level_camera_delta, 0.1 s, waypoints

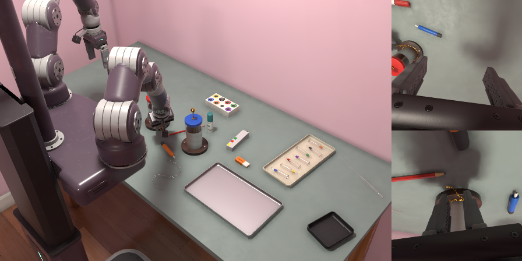R -189 1089 1355, -13 86 49, -93 7 -37, 24. L -424 842 1484, 0 100 0, -71 0 70, 94. Base. Camera 1132, -2 64 77, 100 4 0

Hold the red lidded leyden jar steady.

R496521510500499500500 L500501500 B500500500
